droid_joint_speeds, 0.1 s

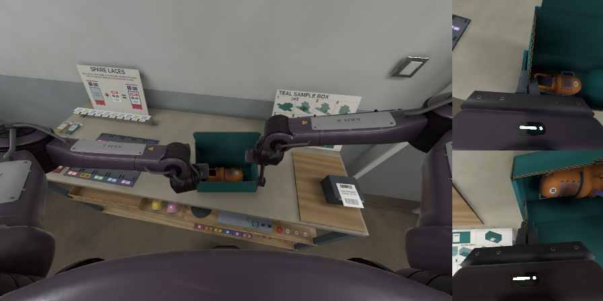R joints 98 37 -113 117 -66 -30 170, 489 -127 1019, 46 -2 -89, 6 100 1, 2. L joints 84 39 -108 124 -66 -59 -10, 470 120 1006, 68 2 -73, 4 -100 1, 2. Torso joints 847. Base. Head 0 52. Camera 131 0 1551, 61 0 -79, 0 -100 0

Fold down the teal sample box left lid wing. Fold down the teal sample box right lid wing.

[-0.31, 0.12, -0.01, 0.26, 0.13, -0.93, -0.08, 1.00, 0.56, -0.23, -1.25, 0.12, 1.49, -0.65, -0.45, 1.00, -0.010, 0.000, 0.000, 0.00, 0.00, 0.00]
